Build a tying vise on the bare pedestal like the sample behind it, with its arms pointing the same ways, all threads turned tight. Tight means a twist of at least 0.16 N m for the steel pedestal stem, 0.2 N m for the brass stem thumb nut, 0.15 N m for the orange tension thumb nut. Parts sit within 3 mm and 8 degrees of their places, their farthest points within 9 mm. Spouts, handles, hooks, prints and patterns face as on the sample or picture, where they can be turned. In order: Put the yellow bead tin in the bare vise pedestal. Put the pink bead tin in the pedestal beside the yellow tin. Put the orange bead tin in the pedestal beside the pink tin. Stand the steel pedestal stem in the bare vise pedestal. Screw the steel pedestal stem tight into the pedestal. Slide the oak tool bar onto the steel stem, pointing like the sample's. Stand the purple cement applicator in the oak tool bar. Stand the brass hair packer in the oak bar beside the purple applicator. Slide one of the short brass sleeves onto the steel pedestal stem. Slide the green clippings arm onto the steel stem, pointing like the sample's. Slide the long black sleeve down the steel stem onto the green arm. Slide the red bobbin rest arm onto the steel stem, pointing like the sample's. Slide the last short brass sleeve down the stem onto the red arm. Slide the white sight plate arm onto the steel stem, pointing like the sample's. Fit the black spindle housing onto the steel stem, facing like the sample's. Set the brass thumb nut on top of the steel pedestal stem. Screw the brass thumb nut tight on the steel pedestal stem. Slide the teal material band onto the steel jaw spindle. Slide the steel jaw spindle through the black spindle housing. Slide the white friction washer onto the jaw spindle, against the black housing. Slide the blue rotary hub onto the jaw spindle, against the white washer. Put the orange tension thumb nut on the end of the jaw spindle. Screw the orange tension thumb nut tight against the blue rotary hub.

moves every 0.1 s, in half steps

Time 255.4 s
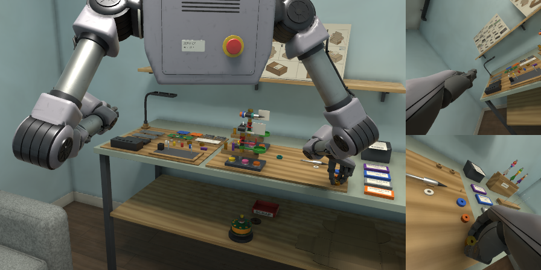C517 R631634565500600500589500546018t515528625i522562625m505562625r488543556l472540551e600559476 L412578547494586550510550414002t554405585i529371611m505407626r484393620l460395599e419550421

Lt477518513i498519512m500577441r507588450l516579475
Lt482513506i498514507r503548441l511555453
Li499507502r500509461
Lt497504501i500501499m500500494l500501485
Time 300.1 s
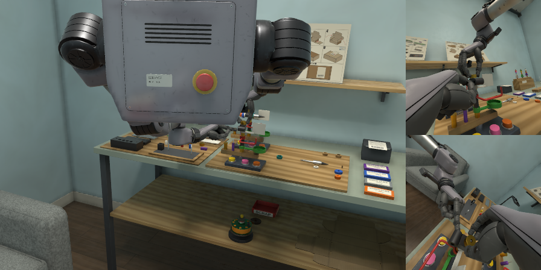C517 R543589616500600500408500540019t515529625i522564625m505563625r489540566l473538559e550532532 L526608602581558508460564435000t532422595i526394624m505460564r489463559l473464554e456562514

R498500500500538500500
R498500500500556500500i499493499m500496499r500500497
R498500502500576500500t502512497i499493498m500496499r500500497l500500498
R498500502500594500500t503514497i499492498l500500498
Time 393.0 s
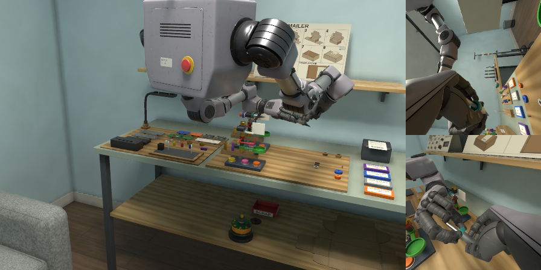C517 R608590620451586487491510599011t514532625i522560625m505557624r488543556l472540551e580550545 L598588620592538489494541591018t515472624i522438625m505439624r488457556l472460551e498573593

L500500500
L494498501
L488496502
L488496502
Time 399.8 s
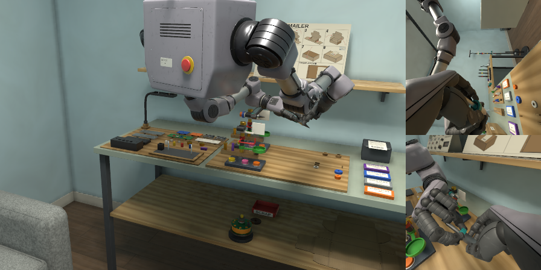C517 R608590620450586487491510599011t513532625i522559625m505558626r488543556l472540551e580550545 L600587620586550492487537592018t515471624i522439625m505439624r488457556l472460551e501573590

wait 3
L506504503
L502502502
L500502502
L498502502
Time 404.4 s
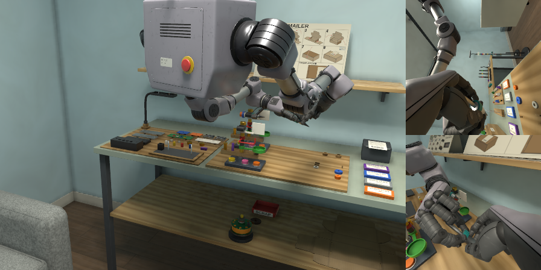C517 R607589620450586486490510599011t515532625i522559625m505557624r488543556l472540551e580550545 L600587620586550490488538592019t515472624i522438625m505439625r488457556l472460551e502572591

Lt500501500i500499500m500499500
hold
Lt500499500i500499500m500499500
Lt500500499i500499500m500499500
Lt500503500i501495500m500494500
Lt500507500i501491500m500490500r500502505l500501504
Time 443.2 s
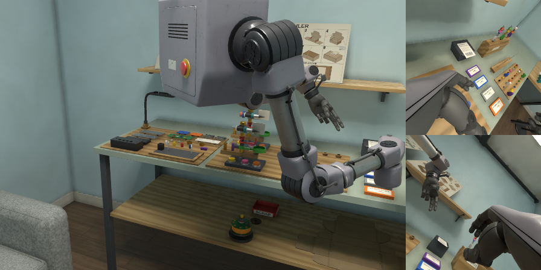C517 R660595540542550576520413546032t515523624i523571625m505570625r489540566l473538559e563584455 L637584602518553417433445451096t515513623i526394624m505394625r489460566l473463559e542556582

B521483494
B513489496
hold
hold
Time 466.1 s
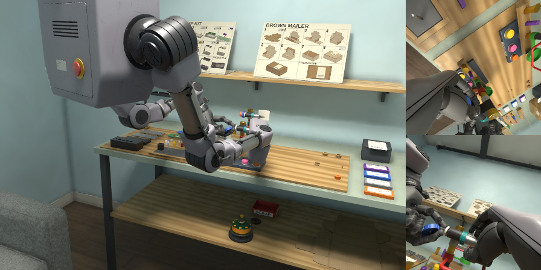C517 R549596604495543590522412542032t515523625i523571626m505570626r489540566l473537559e501579487 L531596614595502468502400500000t516460623i521449624m505447625r488457557l472460551e437572562

hold
hold
Lt500499500i500502499
R501498496t500503500i500497500m500497500 Lr500501502l500501501
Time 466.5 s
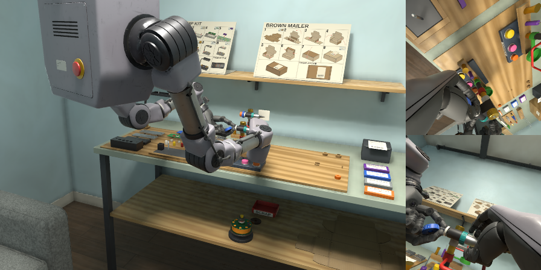C517 R549596604495543590522412542032t515523625i523570626m505570626r489540566l473537560e501579487 L531596614595502468502400500000t515461623i521449625m505447625r488457556l472460551e437572562

R500494486t500506500i499494500m500494500 Ll500501502
R497488475500498498500t500506500 Lr500501503
R488484470499492494500t501505499i500498499m500498499
R473484474497486490500t501510497i500495498m500496498r500500498l500500498
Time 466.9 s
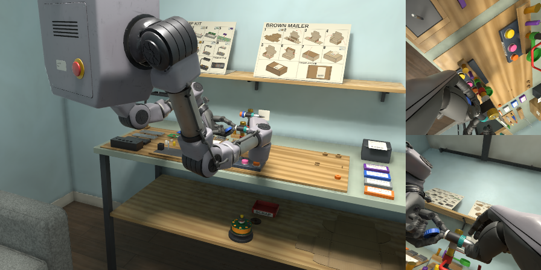C517 R547593599493543590517412544019t515530624i522565625m505564625r489540566l473537560e499581483 L531596614595502468502400500000t515461623i521449625m505447625r488458559l472461553e437572562

R455488489496478483500t500502500i500498500m500499500r500500499l500500499
R442494508495474481500t500505499i500496500m500496500r500500499l500500499
R439498519495474479500t501509497i500495499m500495498r500500497l500500498
R441500520495474481500t500496501i500502501m500501501r500500501l500500501
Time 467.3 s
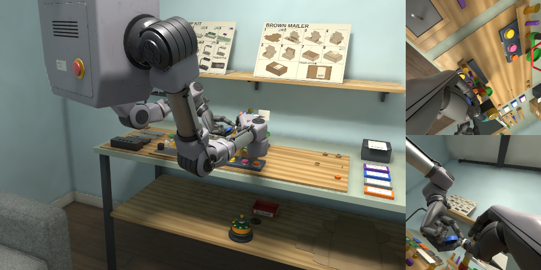C517 R535592600484548586497412548005t516539622i522559624m505559624r489540563l473538557e496581485 L531596614595502468502400500000t516461623i521449625m505447625r488458559l472461553e437572562

R443502518497476481500i500504501 Lt500498499
R451500519496478483500t499492502
R459500520496482485500i500501500m500502500 Lt500497499r500500499
R469502518498484488500 Li500502499
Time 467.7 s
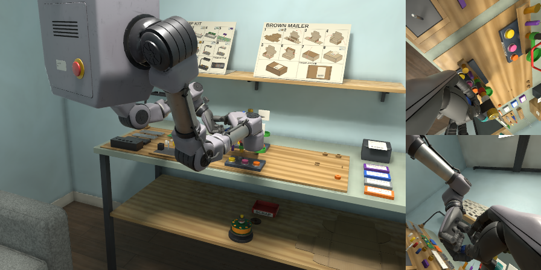C517 R525593604478552582480415549018t515530624i522564625m505564626r489540566l473537559e494579490 L531596614595502468502400500000t516461623i521449625m505447625r488458559l472461553e437572562

R480504513497486492500 Lm500503499l500500499
R488502510497490493500 Lt500497499i500503499
R495502507499494496500
Lr500499499
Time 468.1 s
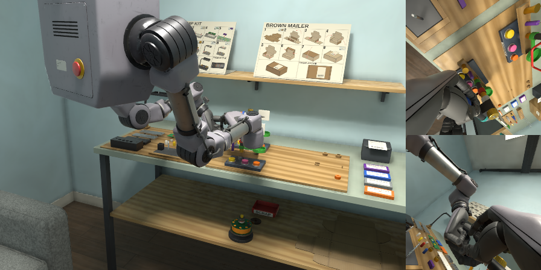C517 R522594606475554580473417548018t515530624i522564625m505564625r489540566l473538559e495577493 L531596614595502468502400500000t515460623i521449625m505447625r488458558l472461552e437572562

hold
hold
hold
hold
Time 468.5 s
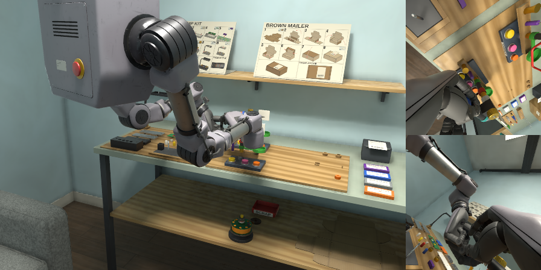C517 R522594606475554580473417548018t515530624i522564625m505564625r489540566l473538559e495577494 L531596614595502468502400500000t515460623i521449625m505447625r488457557l472461552e437572562

hold
R500504498510506487500
R501510494520510475500
R499514492525512469500 Lt500496499
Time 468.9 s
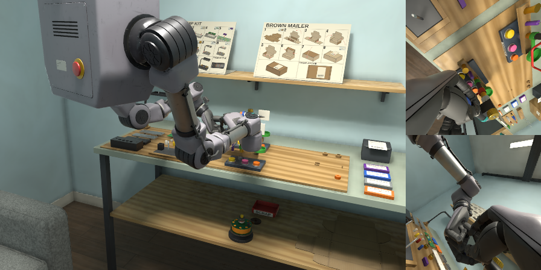C517 R523595605485549586465416542018t515530624i522564625m505564625r489540566l473538559e494578492 L531597614595502468502400500000t515460623i521449625m505447625r488457557l472461552e437572562

R501514492525512469500
R501512492524512471500 Lt500498500i500502500
R501512492522510473500 Lt500499500m500502499r500501501
R501508496515506482500 Lm500503499l500500501
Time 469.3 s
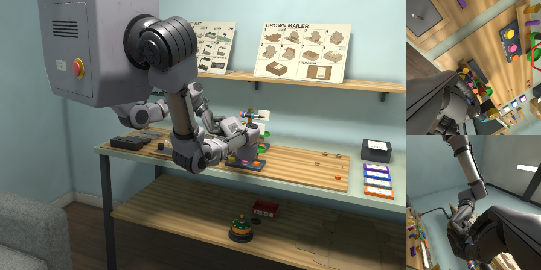C517 R524597604500536593451419532018t515530624i522564625m505564625r489540566l473538559e492580488 L531597614595502468502400500000t515461624i521449625m505447625r488458558l472461552e437572562

Lt500498499
R502500500 Lr500500501
Lt500497499
Li500503499
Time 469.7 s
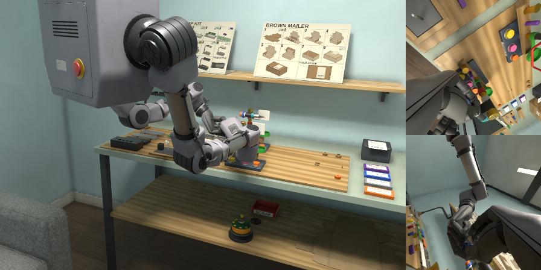C517 R524597604501535594450419531018t515530624i522564625m505564625r489540566l473538559e493580488 L531597614595502468502400500000t515461623i521450625m505448625r488458559l472461553e437572562

hold
hold
hold
R502504500t500498500i500502500m500501500
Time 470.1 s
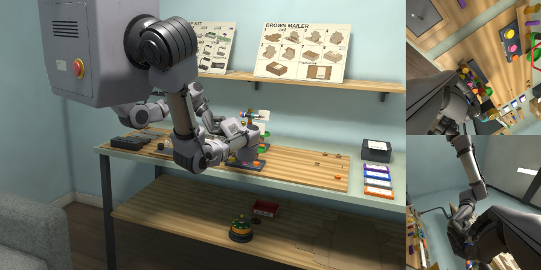C517 R524597604501535594451419531019t515530624i522564625m505564625r489540566l473538559e493580488 L531597614595502468502400500000t515461623i521450625m505448625r488458559l472461553e437572562

R504508503
R507506507m500501500
R508502511
R508500515
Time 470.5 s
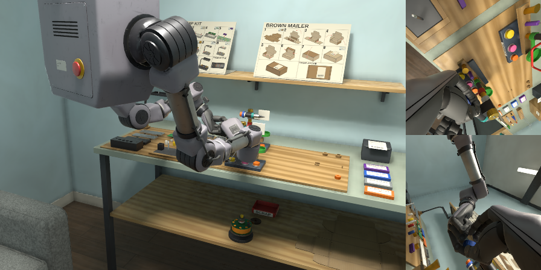C517 R525598605501535594450419531021t515529624i522565625m505565625r489540566l473538559e495580489 L531597614595502468502400500000t515461623i521450625m505448625r488458559l472461553e437572562

R506502515 Lt500496499m500504498
R504502515 Lt501495499i500503499r500500499
R503502510 Lt501494498i500504498m500505498l500500499
Ri500503501 Lt501493498r500500498l500499498
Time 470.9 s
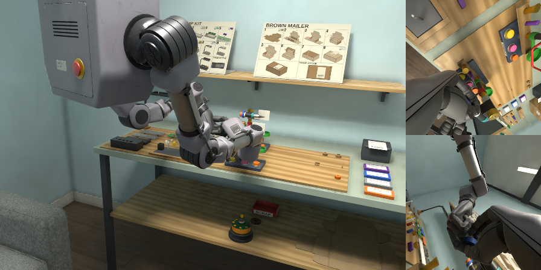C517 R526598608501535594451419531021t515529624i522564625m505565625r489540566l473538559e497578492 L531597614595502468502400500000t515460624i521450625m505448625r488458558l472461553e437572562

Lt501492497i500505498m500506497
Ri500503501 Lt501491497r500499499
hold
Rt500501500i500499500m500498500
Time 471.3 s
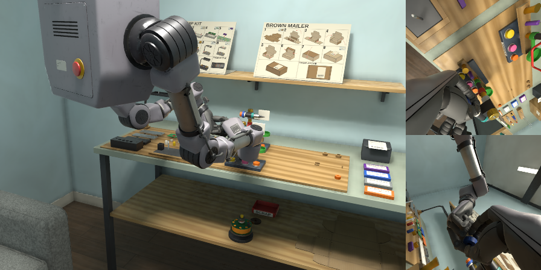C517 R526598608501535594451419531022t515529624i522566626m505565625r489540566l473538559e497578492 L531597614595502468502400500000t516460623i521450625m505448625r488457556l472460551e437572562

Rt500504500i499494500m500495500
Rm500495500
Rt500504501i499494500m500495500
Rt500503501i499493500m500495500
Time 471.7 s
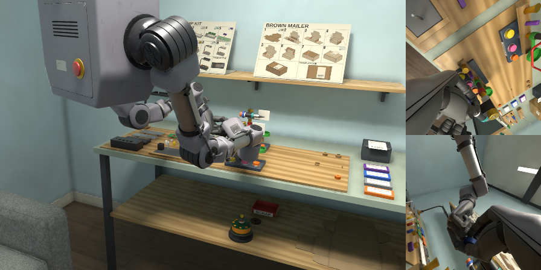C517 R526598608501535594451419531012t515533625i521559626m505560626r489540566l473538559e497578492 L531597614595502468502400500000t516459623i521450625m505448625r488456556l472460551e437572562

Rt500504500i499493500m500499500
Rt500506499i499493499
Rt500504499i500497499m500497499
Rt501509498i500495498m500494498r500500499l500500499
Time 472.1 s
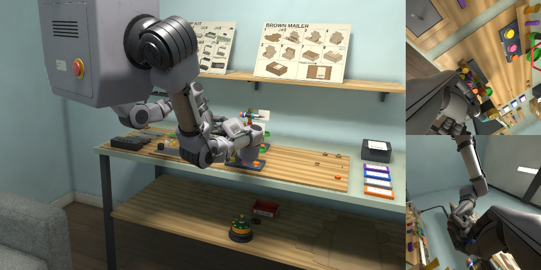C517 R526598608501535594451419531008t514534625i521556626m505559626r489540566l473538559e497578492 L531597614595502468502400500000t516459623i521450625m505448625r488457556l472460551e437572562

Rt502514496i499492497m500492497r500500497l500500497
Rt502516494i499491496m500492496
Rr500500497l500500497
Rr500500497l500500498 Lt500494498m500505498r500500499
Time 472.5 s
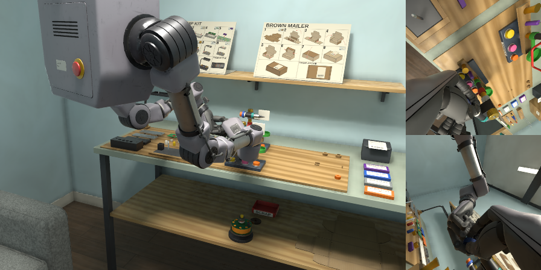C517 R526598608501535594451419531005t515536624i521555626m505558625r489540562l473538556e497578492 L531597614595502468502400500000t516459623i521450625m505448625r488457556l472460551e437572562

Rt502514495m500493497l500500498 Lt500497499i500503499m500503499r500501500
Rr500500497l500500498 Lt500499500r500501501l500501501
Lr500501502
Rr500501497l500501498 Lr500501502l500501502
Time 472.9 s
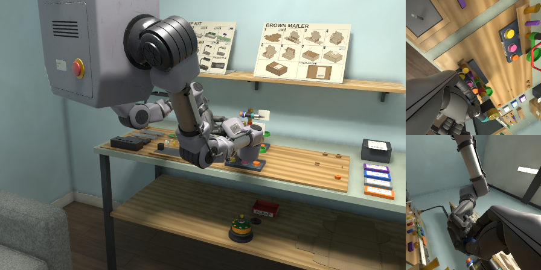C517 R526598608501535594451419531005t515536624i521555626m505558625r489540558l473538553e497578492 L531597614595502468502400500000t515461624i521450625m505448626r488458558l472461552e437572562

Lt500497499r500501502
R498500498
R497498493r500501499l500501499 Lt500496499
R494498489 Lt500495498i500504499m500504498
R490498482 Lm500505498r500499499l500499499
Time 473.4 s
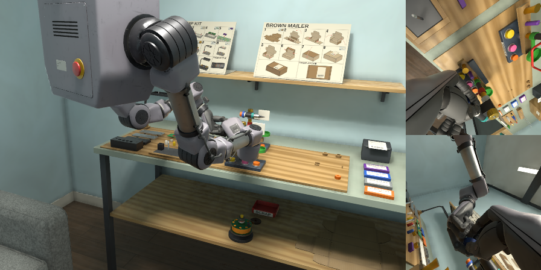C517 R526598607501535594450419531005t515536624i521555626m505557625r488542557l472539552e496579491 L531597614595502468502400500000t515460624i521450625m505448625r488458559l473461553e437572562

R487498478r500501499l500501499 Lt501494498r500499498l500499498
R486498474 Lt501493498i500505498
R485498476 Lt501492497m500505497r500500498
R489498480 Lt501493498
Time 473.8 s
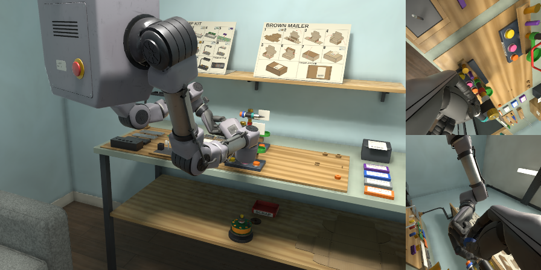C517 R523597601501535594451419531005t515536624i521555626m505557625r488543556l472540551e491582486 L531597614595502468502400500000t515460623i521450625m505448625r488458557l472460551e437572562

Lt500497499i500503499m500503498
Lt500498499i500502499m500503499r500500501l500500501
Lr500500502l500501501
Ll500501502
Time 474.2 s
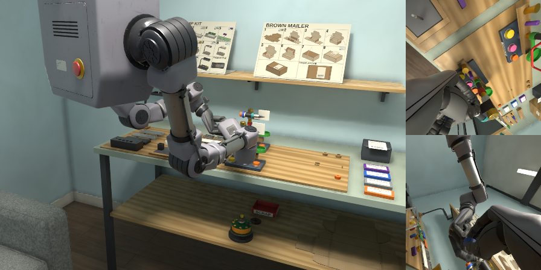C517 R522597600501535594451419531005t515536624i521555626m505557625r488543556l472540551e490582485 L531596614595502468502400500000t515461623i521450625m505448625r488458557l472460552e437572562

R500500498498500498500 Lt500498500m500502499l500500501
R502500498493492491500 L496500501t500499500i500501500m500501500r500500499l500499500
R502500498486484484500 L489500505t500501500i500499500m500499500l500499499
R506500499483480479500 L485500508
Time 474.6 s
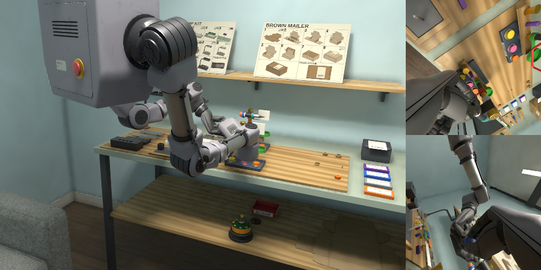C517 R522597600498539592444423532005t515536624i521555626m505557625r488543556l472540551e491582486 L531596614595502468502400500000t515461624i521449625m505447626r488458557l472460553e436572562

R504502499483478477500 L483500506500500502500t500501500i500499500m500499499
R504502499483478477500 L480500499497502508500t500501500i500499500
R504500499483480477500 L477498491494506513500t500504500i501495500m500495500r500501503l500501502
R504500499481480479500 L472498486493508519500t500508500i501489500m500492500r500501505l500501504
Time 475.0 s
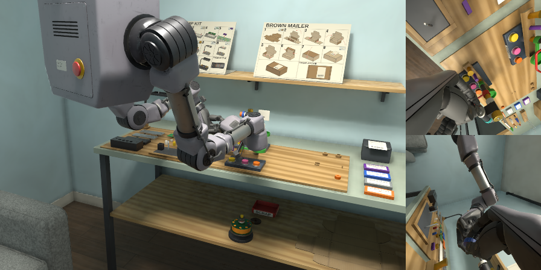C517 R523598599492551586428438530005t515536624i521555626m505557625r488543556l472540551e496579491 L526596614594506466507400502002t515463624i521448625m505445625r488458557l472460553e434573563

R504500499481478479500 L468498483491508523500t500511501i501487500m500489500r500501505l501502505
R505500497483480479500 L470498482491510523500t500513501i501487500m500489500r500501505l500501504
R504500499484482482500 L474500482491510523500t500513500i501488500m500489500r500501504l500501503
R500502498490488488500 L483502479491510523500t500511500i501489500m500490500r500501503
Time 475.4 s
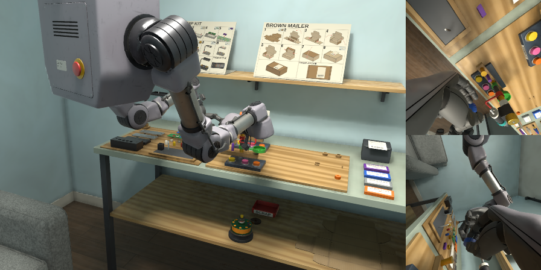C517 R524599598489562577416453526005t515536624i521555626m505557625r488543556l472540551e499575497 L520597610590519460523403507031t515477624i522431625m505431625r489460564l473462558e435572564

L492504475491508521500t500506500
L497506475493508519500t500502500r500500501l500500501
L497508477493508517500t500499500
L498504488496504512500
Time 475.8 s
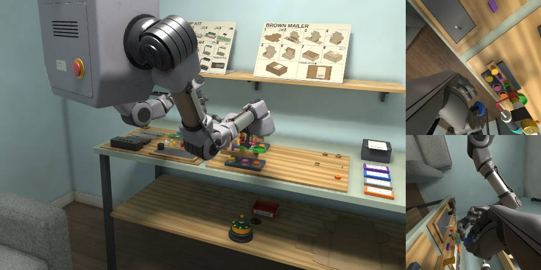C517 R524599598488564576414455525005t515536624i521555626m505557625r488543556l472540551e499574498 L518598605584528454537408511043t515483624i523424625m505425625r489460566l473462559e439570563

hold
R500500500 L500500498
hold
hold
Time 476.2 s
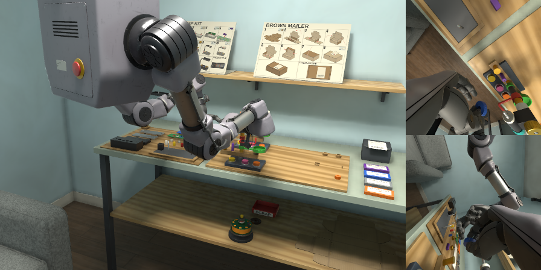C517 R524599598488564576414455525005t515536624i521555626m505557625r488543556l472540551e499574498 L518598605583530453539409511043t515482624i523424625m505425625r489460566l473462560e440570563

hold
hold
L505502497497490504500
L509502493495480507500
L511504492493478507500
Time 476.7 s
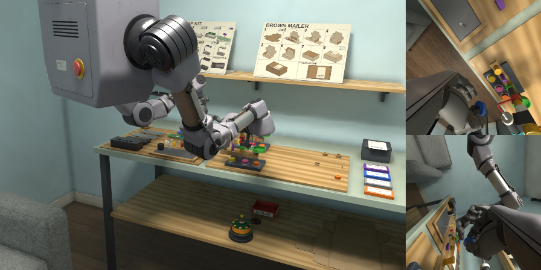C517 R524599598488564576414455525005t515536624i521555626m505557625r488543556l472540551e499574498 L519599604585531458541410516043t515482624i523424625m505425625r489460566l473462560e441570561

L513504494495482505500
L515506494497490504500
L517506492
L511504495
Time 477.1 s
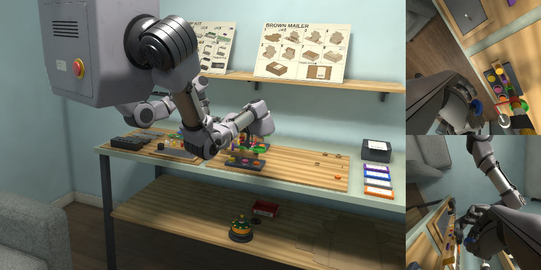C517 R524599598488564576414455525005t515536624i521555626m505557625r488543556l472540551e499574498 L522600603588533465542412521043t515482624i523424625m505425625r489460566l473462560e442570559

hold
hold
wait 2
Lt500496500i500503500m500503500
Lt500495500i500504500m500505500
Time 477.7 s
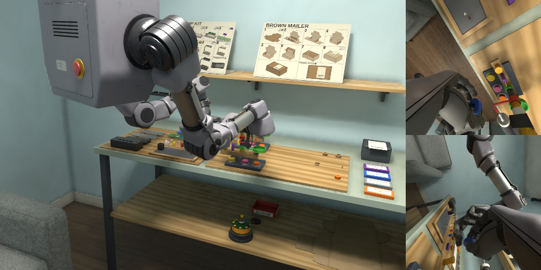C517 R524599598488564576414455525005t515536624i521555626m505557625r488543556l472540551e499574498 L523600603588533465542412521041t515481624i523425625m505425625r489460566l473462560e443570559

Lt500495500i500504500m500505500
Lt500496500i500504500m500505500
Lt500496500i500504500m500505500
Lt500496500i500504500m500505500
